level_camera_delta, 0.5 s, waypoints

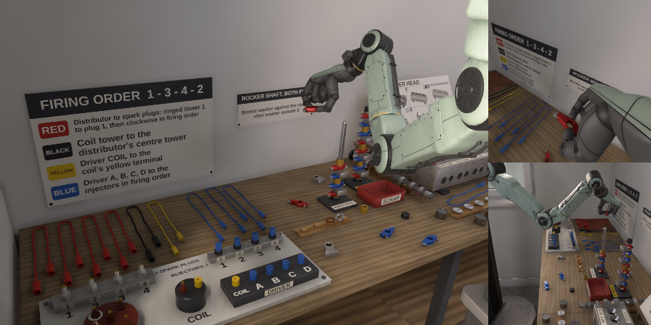R 225 368 1208, -27 94 -21, -61 0 79, 8, tips 22 36 129, 24 73 131, 8 54 76, -13 52 68. Base. Camera 1501, 1 41 91, 100 -2 0

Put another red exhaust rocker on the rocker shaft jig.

R499500500500500500492t500506498i501492496m500499501r500499500 B500500427
